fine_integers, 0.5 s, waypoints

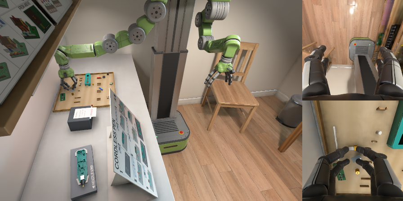R 46 -766 29, 0 0 -100, -5 100 0, 16, tips 19 -16 147, 18 16 146, -18 16 146, -18 -16 147. L 347 172 165, 0 0 -100, 0 -100 0, 126, tips 18 74 147, 18 -74 147, -18 -74 147, -18 74 147. Base. Camera 1124 -476 734, -75 21 -63, 23 97 5
4571,-76610,2881,-733,31396,27,1620,1854,-1609,14661,1842,1612,14643,-1842,1591,14643,-1842,-1595,14677,34728,17206,16456,-31411,3,11,12610,1842,7400,14657,1842,-7408,14653,-1842,-7408,14653,-1842,7408,14653,0,0,0

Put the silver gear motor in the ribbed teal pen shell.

4650,-76579,2705,-741,31391,31,853,1854,-1524,14682,1842,880,14710,-1842,690,14651,-1842,-556,14686,34727,17177,16474,-31407,3,7,12610,1842,7400,14657,1842,-7408,14653,-1842,-7408,14653,-1842,7408,14653,22,-3,0
